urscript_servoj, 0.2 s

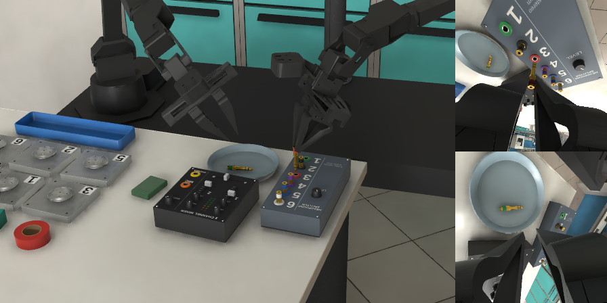R joints 39 21 80 33 60 -5, 409 -59 992, -3 59 -81, -52 68 52, 17. L joints 43 19 80 9 52 -19, 439 74 1002, 26 -43 -87, 85 53 0, 7. Camera 1536 362 1623, -82 -31 -49, -33 94 -5
servoj([0.6878, 0.3751, 1.3987, 0.5794, 1.0413, -0.0820]) # right
rq_move(189) # right
servoj([0.7583, 0.3280, 1.3971, 0.1651, 0.9154, -0.3251]) # left
rq_move(226) # left

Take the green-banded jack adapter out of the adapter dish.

servoj([0.6897, 0.3801, 1.4043, 0.5639, 1.0569, -0.3499]) # right
servoj([0.7583, 0.3280, 1.3999, 0.1667, 0.9131, -0.3252]) # left
rq_move(255) # left
